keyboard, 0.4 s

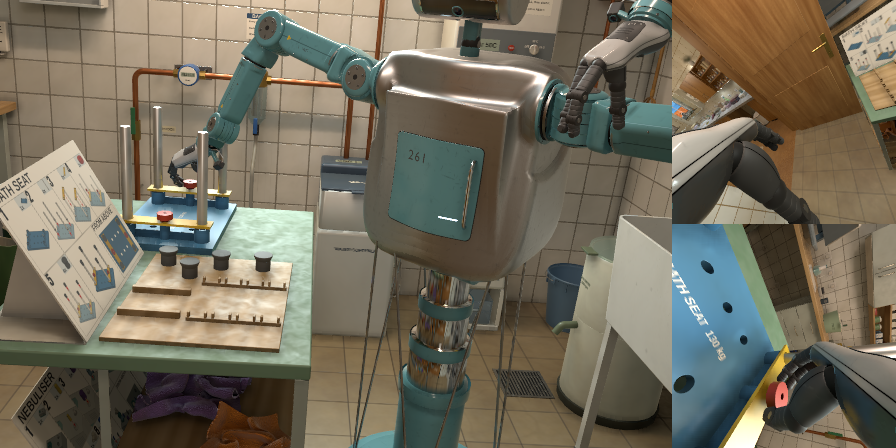R -370 524 1777, 1 87 50, -100 0 2, 38, tips 15 20 124, 21 73 125, 4 73 125. L 360 136 884, 0 100 0, 81 1 58, 96, tips 15 12 123, 21 -106 124, 4 -106 125. Base. Camera 610, 2 33 94, 100 -8 0

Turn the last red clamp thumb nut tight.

R> a1 w1 k5 e13 j1 x6 thumb 0 2 0 index 0 -1 0 middle 0 -3 0
